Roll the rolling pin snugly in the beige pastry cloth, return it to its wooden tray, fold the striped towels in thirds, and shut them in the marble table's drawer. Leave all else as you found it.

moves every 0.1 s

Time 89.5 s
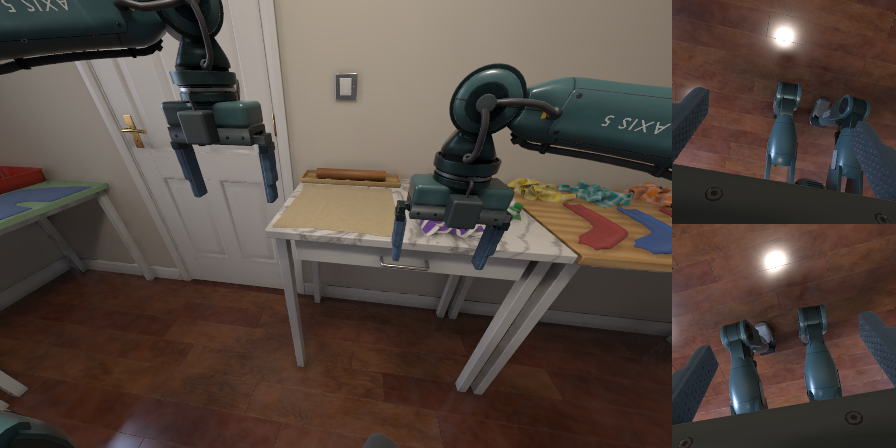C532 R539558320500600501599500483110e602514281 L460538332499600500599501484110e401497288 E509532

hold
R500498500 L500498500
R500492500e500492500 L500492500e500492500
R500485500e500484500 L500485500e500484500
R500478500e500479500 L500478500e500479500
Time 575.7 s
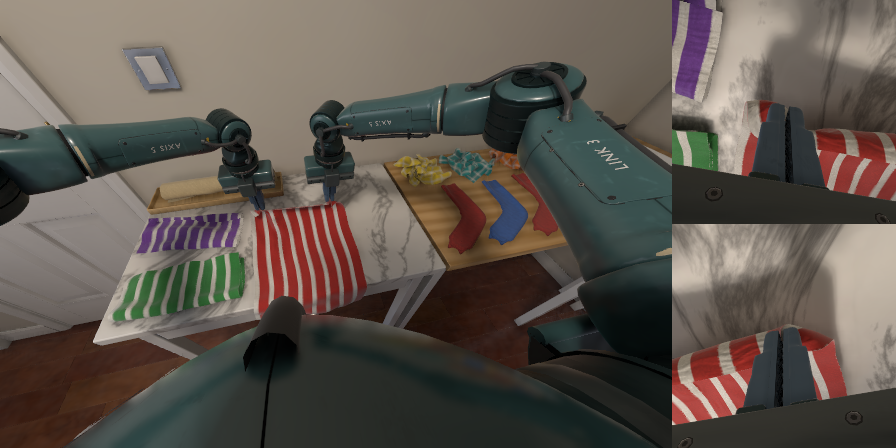C549 R496605368498599510598500520002e560531326 L449605358498599510598500519002e405535294 E489549

R499505513 L498505513
R499505510 L499505510
R500505506 L499506506
R502506499499500500500 L501506499499500500500
R503506492498500499500 L503506492498500499500
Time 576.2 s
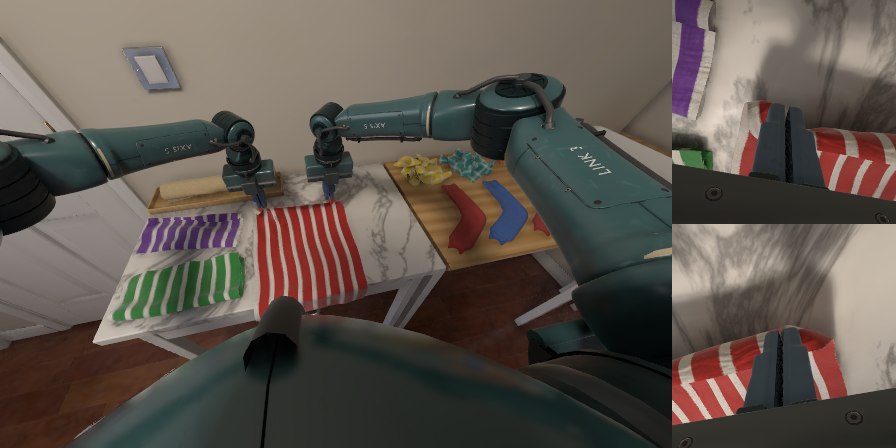C549 R496608371498600509598500520002e557533326 L448608362498600509598500519002e409537296 E489549

R505507486497500499500 L505507486497500499500
R506508483497500499500 L505508483496500499500
R506510482497500499500 L505509481
R505510481497500499500e507498499 L504510481497500500500
R505511481497500500500 L504511481497500500500
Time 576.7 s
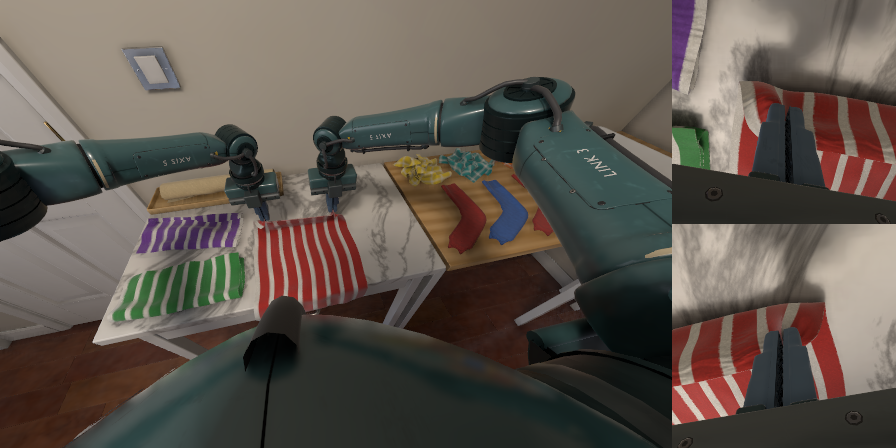C549 R498612363500600504598499520002e561534326 L451612353499600504598500520002e406538295 E489549

R506511481497500500500 L505512481497500499500
R506512482497500499500 L505512481498500499500
R505511483498500499500 L504511483498500500500
R504511484 L504510485
R504510486 L503510486499500500500
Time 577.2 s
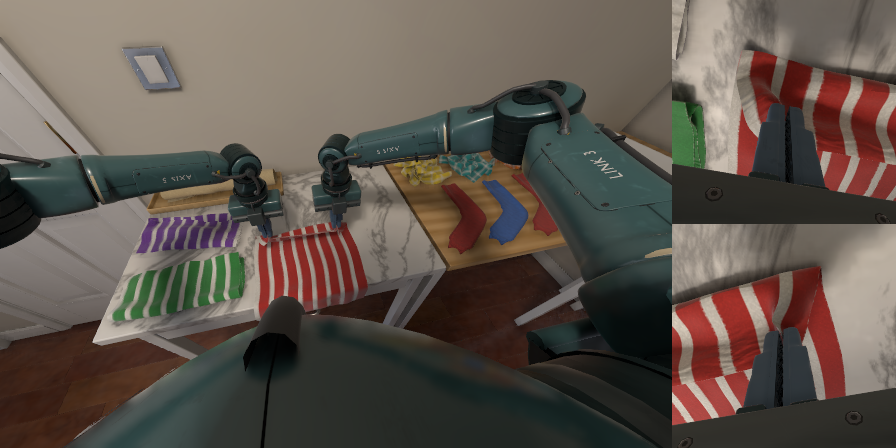C549 R501618353500600501598500520002e565535326 L453618344500600501598500520002e403541293 E489549

R503510488 L503510487
R503509489 L502510489
R503509489 L502509489
R503509489 L502509489
R503510489 L502509489
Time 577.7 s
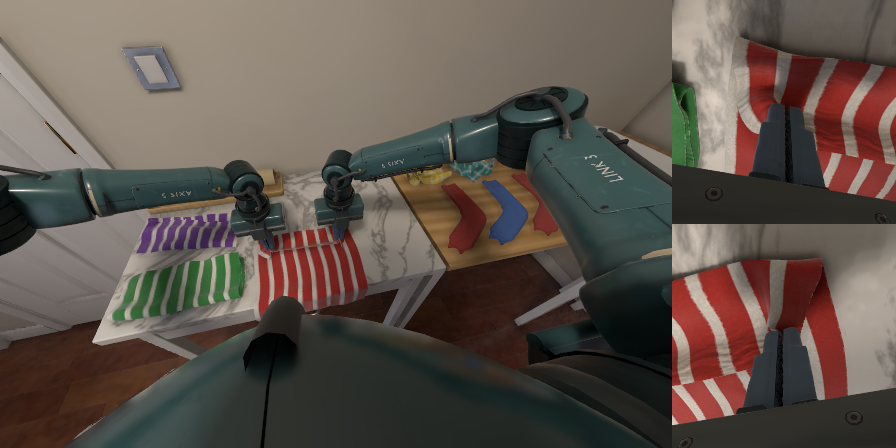C549 R502623347500600501598500520002e567537325 L455623338500600500598500520002e401543292 E489549

R503509490 L502509490
R502505494 L501506494
hold
hold
L500500500
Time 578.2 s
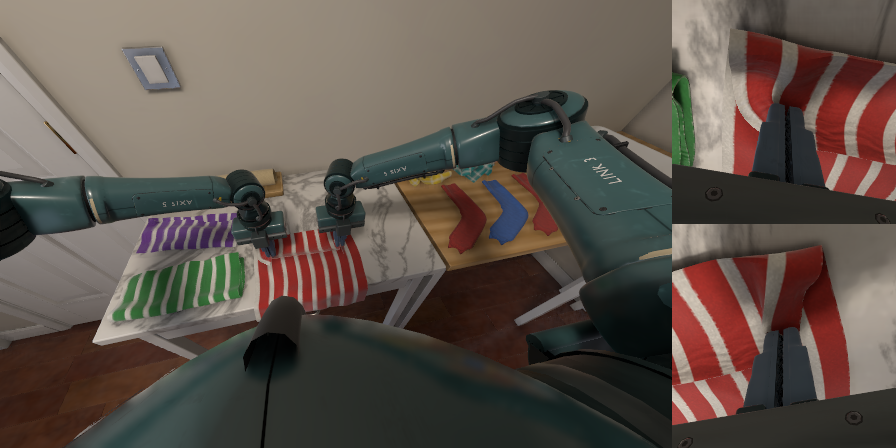C549 R503625345500600501598500520002e567537325 L455626335500600500598500520002e401544291 E489549

hold
hold
hold
hold
hold
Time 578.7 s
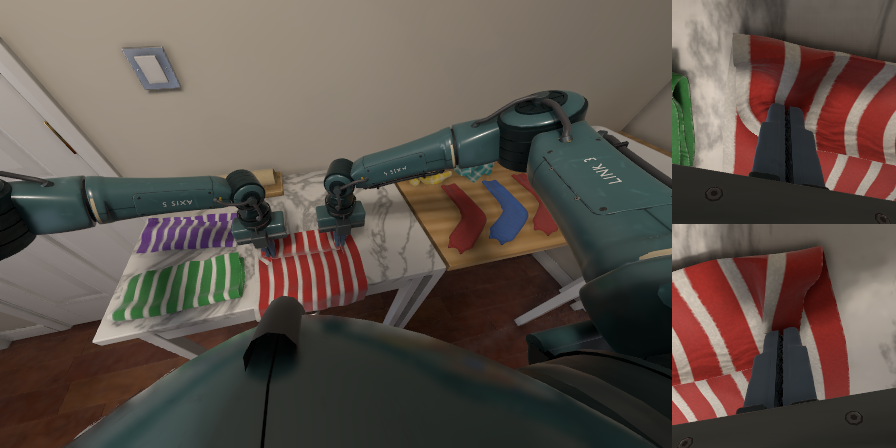C549 R503625345500600501598500520002e567537325 L455626335500600500598500520002e401544291 E489549

hold
hold
hold
R500499499 L500498500
R501494498 L501493498
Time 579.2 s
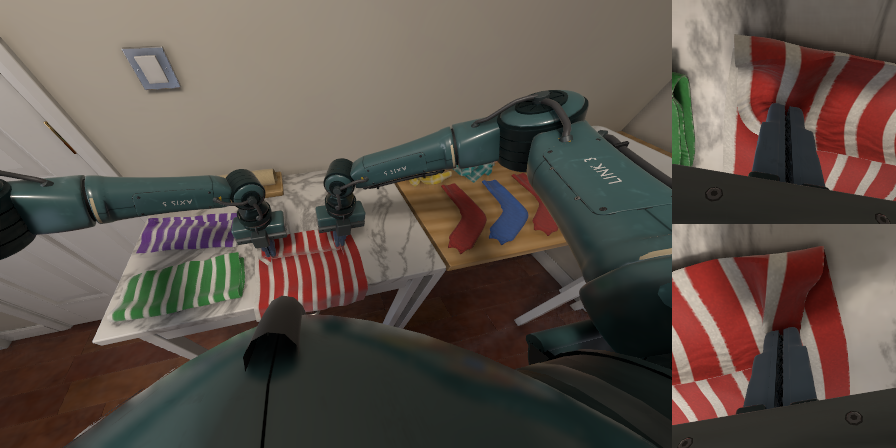C549 R503625344500600501598500520002e567537325 L456625335500600500598500520002e401544291 E489549

R501487497 L501487497
R501483496 L501483496
R501484495e504494499 L502484496e498488499
R502493494e503493499 L502492493
R503501492 L503501491
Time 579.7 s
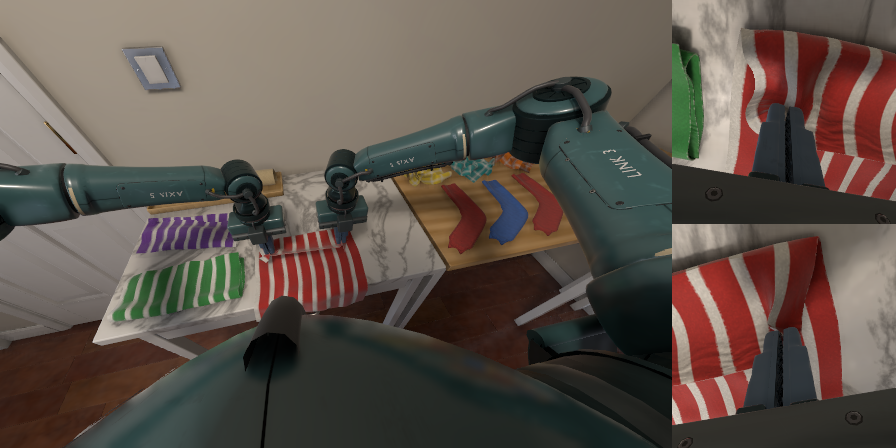C549 R503619342500600501598500520002e570534325 L457619332500600500598500520002e399539291 E489549

R503505490 L502506490
R503507489 L502507489
R503507489 L502507489
R502507490 L502507490
R502508492 L502508493
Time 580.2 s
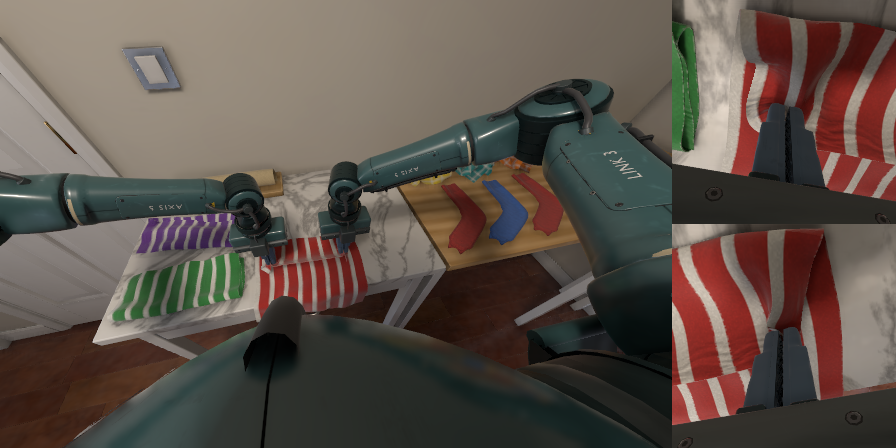C549 R505622336500600501598500520002e571534325 L458623327500600500598500520002e398541290 E489549

R501510494 L501509495
R500510496 L501511496
R500510497 L501511496
R500508498 L501508498
R500506499 L501507499
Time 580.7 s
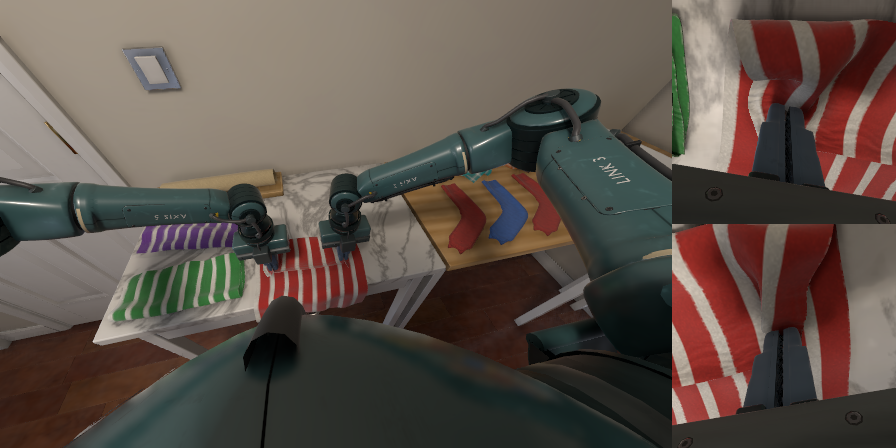C549 R505627335500600501598500520002e570537325 L459627326500600501598500520002e398543290 E489549

R499505500 L500508499
R499504500 L500506500
R500502500 L500503500
hold
hold
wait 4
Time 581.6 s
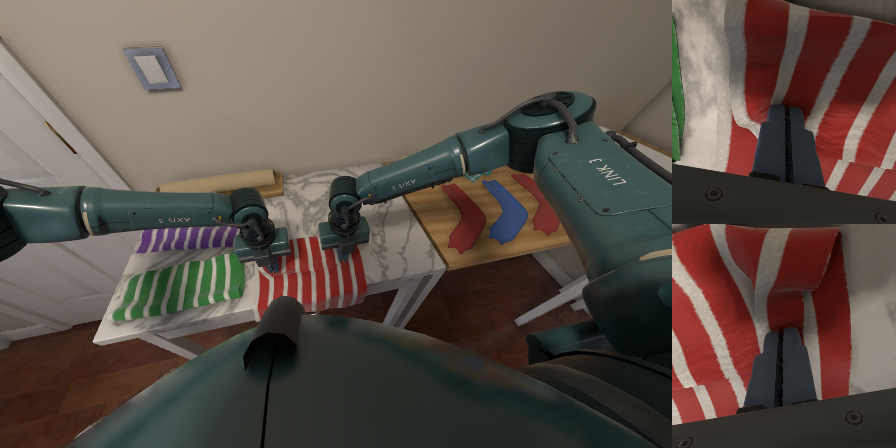C549 R504628335500600501598500520002e570538325 L459629325500600500598500520002e399544291 E489549

R501501501499500500510 L499501500500500500510
R503501501499500500509 L497501500
R504501501 L496501499
R504501500500500500504 L496501499500500500505
R504501500 L495501499
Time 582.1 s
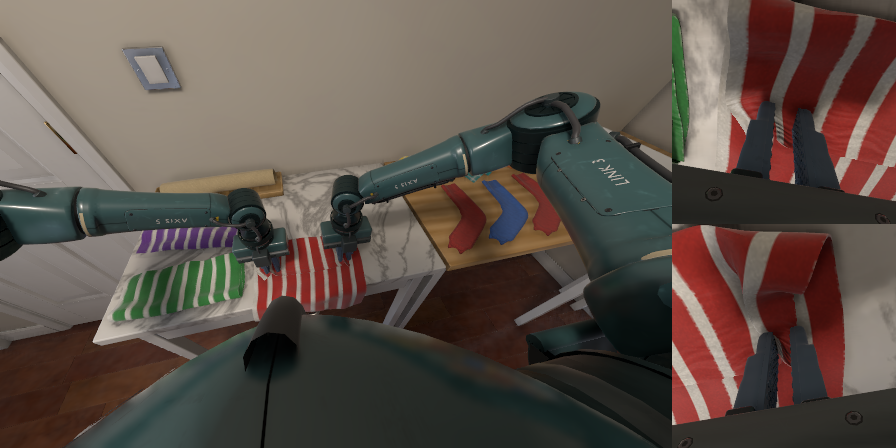C549 R506628335500600500598500520014e571538325 L458629325500600500598500520016e398544290 E489549

R504501501500500499508 L495501500500500500506
R503501501 L495501500
R503501501500500500505 L496501499500500500506
R504501501 L496501499
R504501501500500500505 L495501499500500501506
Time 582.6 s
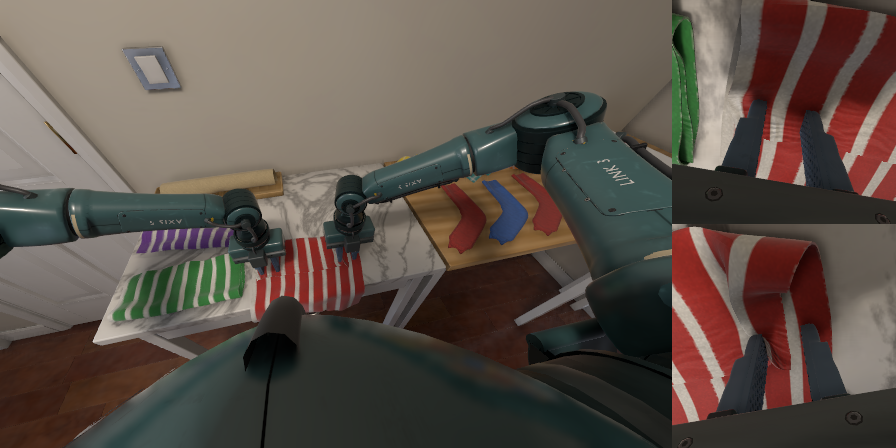C549 R507628335500600500598500520027e573538324 L456629325500600501598499520028e397544289 E489549

R504501501 L495501500
R504500501500500499505 L495502500500500500506
R504500501 L495501500
R504501501 L495501499
L496502499
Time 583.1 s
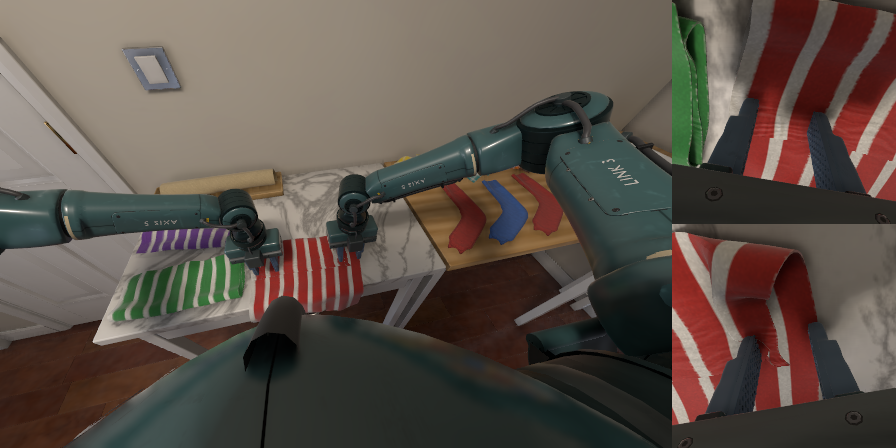C549 R509628335500600500598500520038e574537324 L454628325500600501598500520039e395544288 E489549

hold
hold
hold
R500497501
R499493500
R498490500
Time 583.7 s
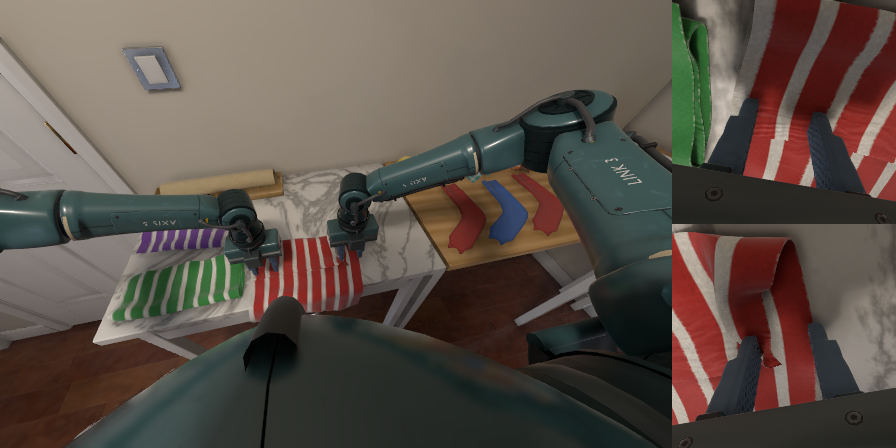C549 R509627336500600500598500520038e574537324 L454629324500600501598500519039e395544288 E489549

R499491500
R503494500
R507497499
R508499498
R508500498
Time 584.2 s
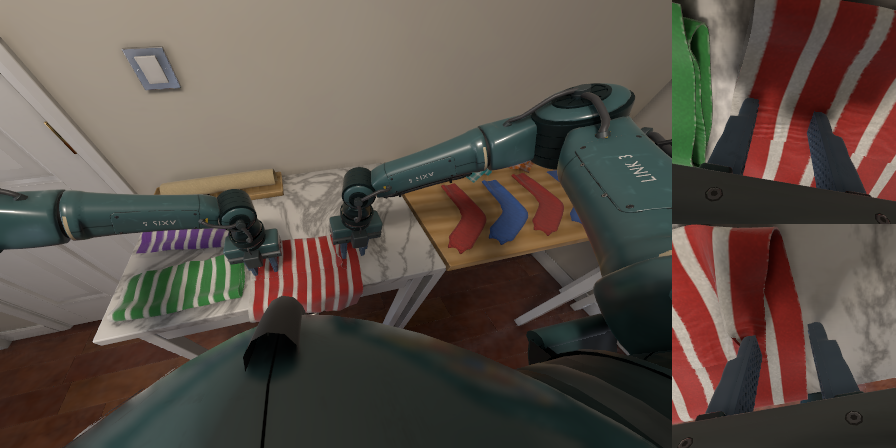C549 R511624335501600500598499520038e577535323 L454629324500600501598500520040e395544288 E489549

R505502499
R502505500
R500507500
R500507501
R500506500
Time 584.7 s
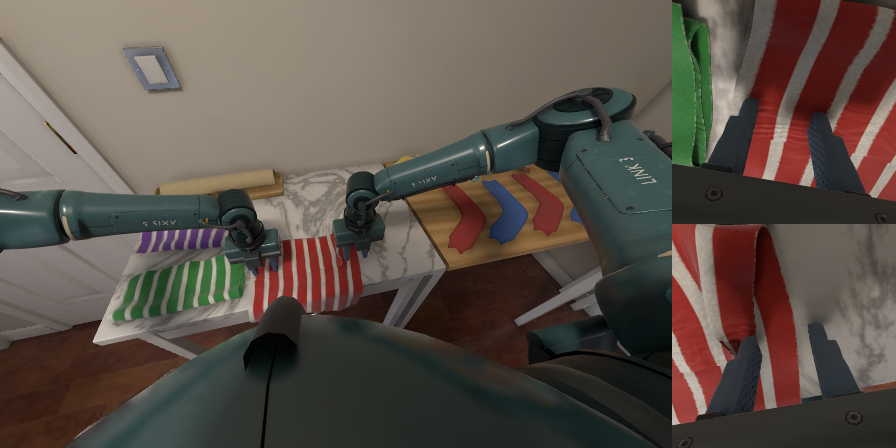C549 R513626335501600500598499520038e578536323 L454629324500600501598500520040e395544288 E489549

R501506500
R503504501
R505502502
R505500502
R505500501
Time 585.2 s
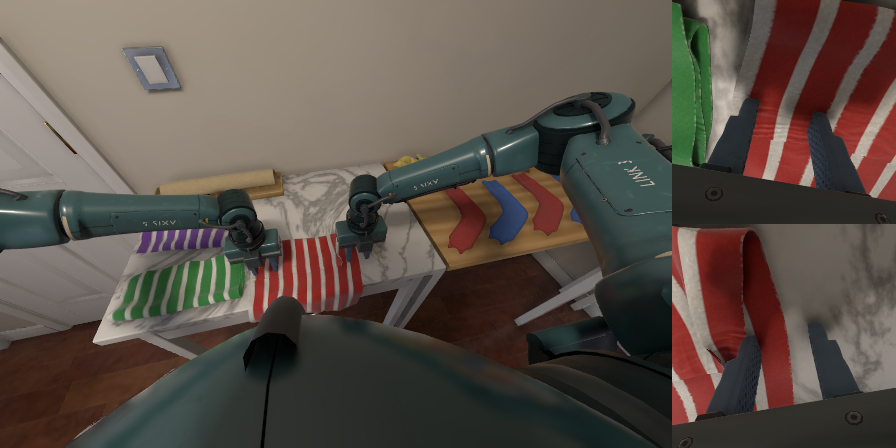C549 R515628335501600500598499520038e579537323 L454629324500600501598500520040e395544288 E489549

R506500502
R507501502e506496498
R506501502
R506500501
R506500502
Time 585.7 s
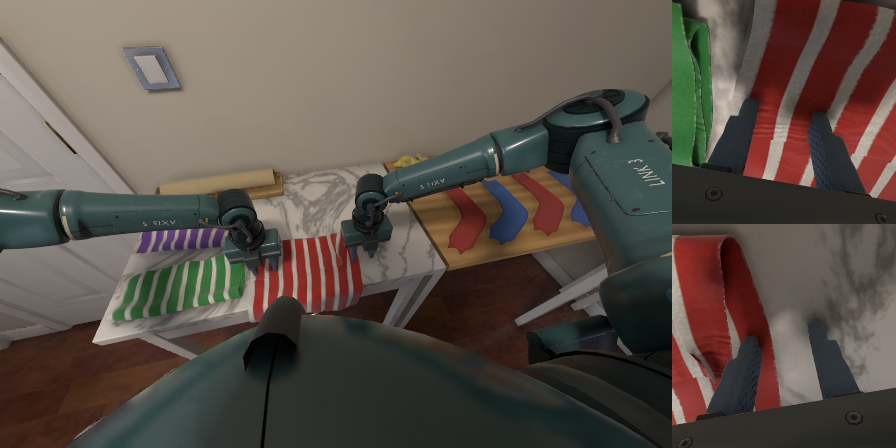C549 R518628336501600500598499520038e581536322 L454628324500600501598500520040e395544288 E489549

R506500502
hold
hold
hold
R499494500500500500497
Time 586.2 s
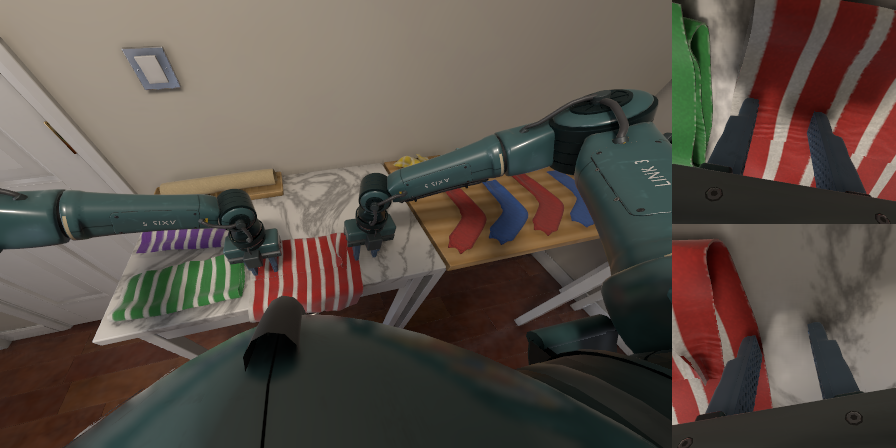C549 R519628336501600500598499520038e583536321 L454628324500600501598500520040e395544288 E489549

R499488500500500500494
R498485500500500500496
R496486499500500500496
R488491497500501500500
R479497495500502500497
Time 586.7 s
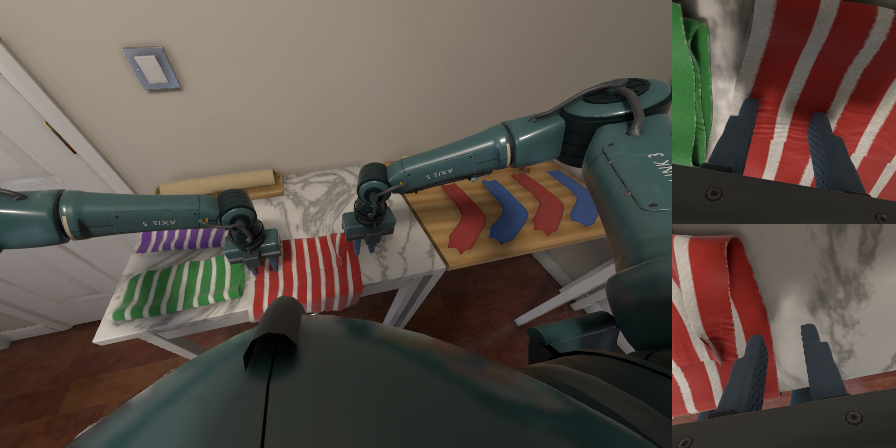C549 R517622336500600501598499520028e582533321 L454628324500600501598500520040e395544288 E489549

R474500494500503500500
R473500494500503500500
R473500493
R475501494500502500500
R484505496e485500503
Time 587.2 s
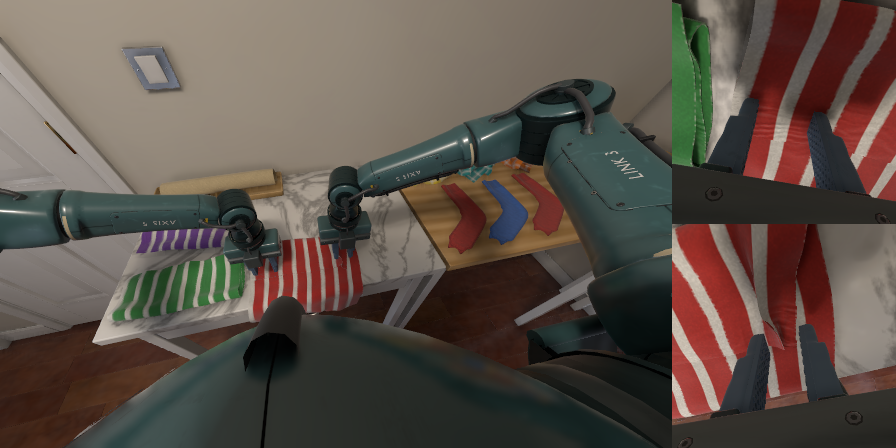C549 R503622333500600501599499515025e570534325 L454628324500600501598500520040e395544288 E489549

R494510499500501500497 Le501498501
R500512501
R500511501
R501511499
R500508500
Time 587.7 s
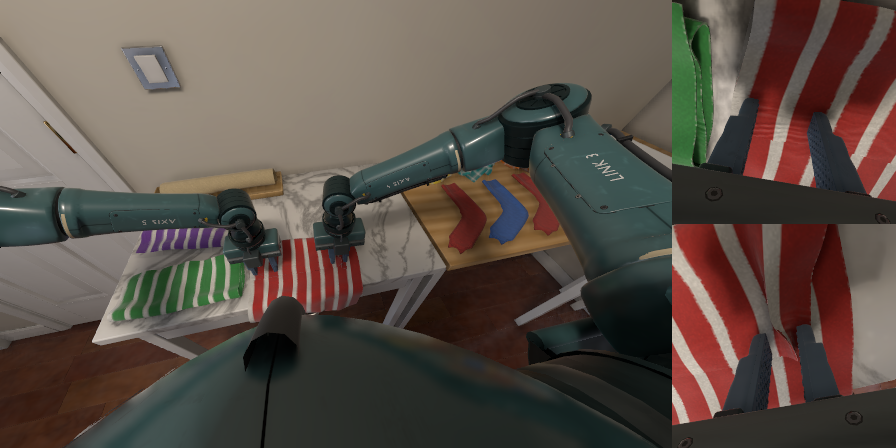C549 R502626332501600501599499515022e567536326 L453628324500600501598500520040e395543288 E489549

hold
hold
hold
R501500501500500500505
R502500501500500500510
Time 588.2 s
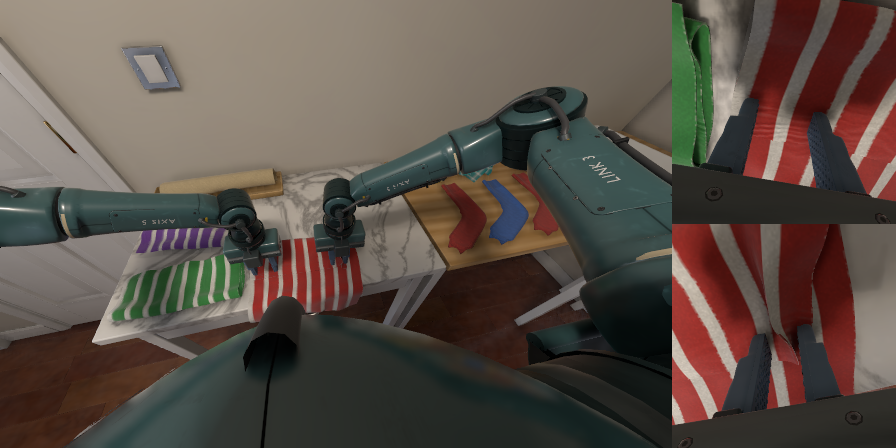C549 R502628332501600501599499515022e567537326 L453628324500600501598500520040e395543288 E489549

R503500501
R503500500500500500505
R502501500
R502501501500500500504
R503501501
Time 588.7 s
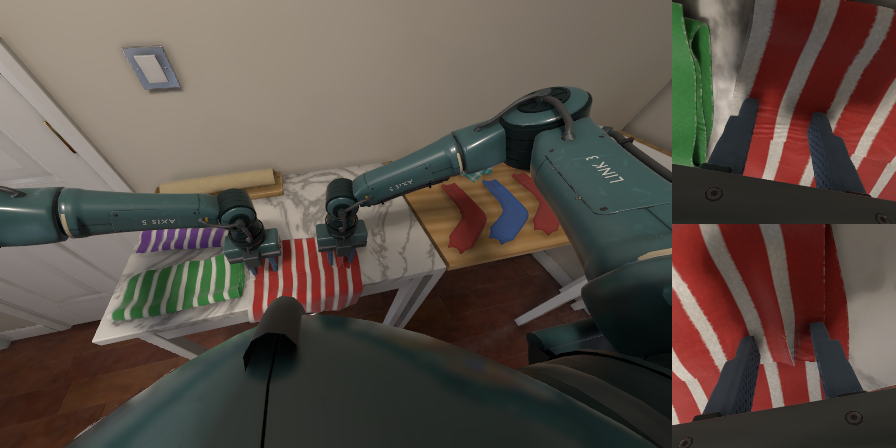C549 R503628332500600501599499515041e568537325 L453628324500600501598500520040e395543288 E489549

R503500501500500500505
R503500500
R503501500499500500505
hold
R502501501500500500500
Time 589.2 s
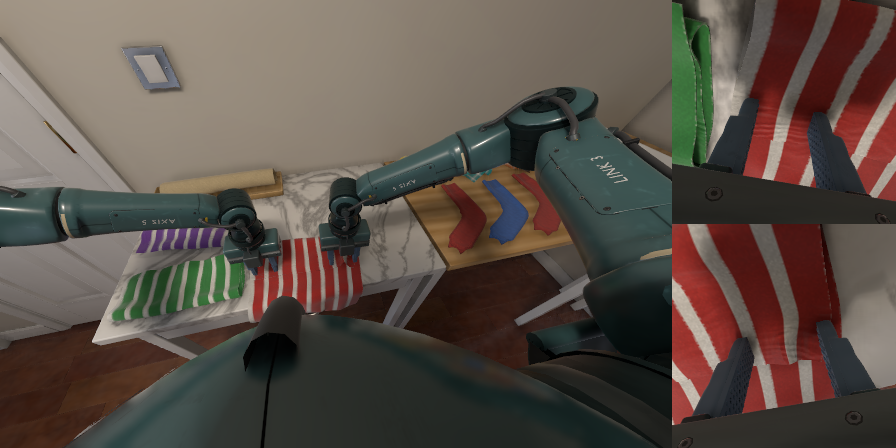C549 R505628333500600500599500515050e569536325 L453628324500600501598500520040e395543288 E489549

hold
hold
hold
hold
hold
R501500505 L500501503
